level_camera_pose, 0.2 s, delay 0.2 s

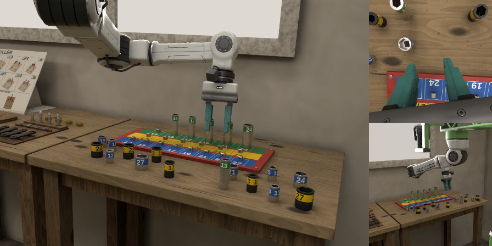R 100 243 960, -5 97 -25, -98 0 21, 40. Base. Camera 356, 1 24 97, 100 -4 0
R525561490495597475402500521040 B500500500

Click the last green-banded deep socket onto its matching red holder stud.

R532562471494595470402499518040
